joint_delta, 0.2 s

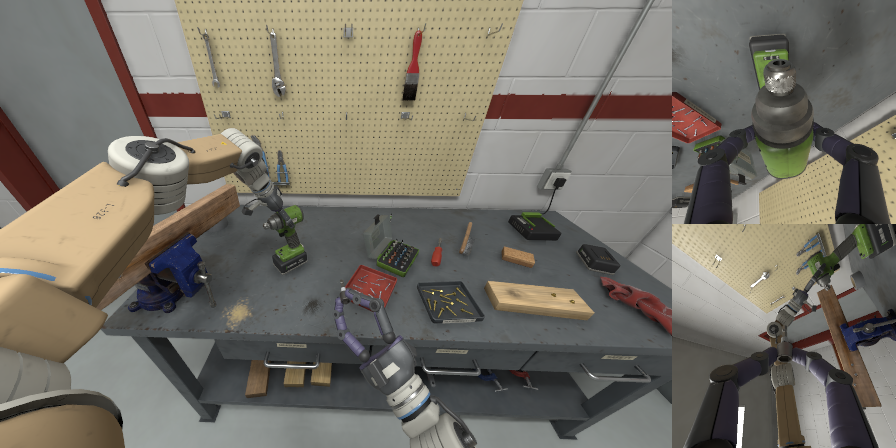R joints 58 3 -123 95 66 -12 -101, 352 152 281, 46 83 31, -36 50 -79, 11, tips 0 -13 145, 0 14 146. L joints 105 38 -124 42 -52 22 -10, 608 494 210, 44 -2 -90, 38 91 17, 50, tips 0 33 145, 0 -33 147. Torso joints 559. Camera 101 45 627, 74 38 -55, 45 -89 0

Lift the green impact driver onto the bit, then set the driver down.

R499501499501501501499490t500525487i500462476 L544517529571451448546485t500472491i500546479
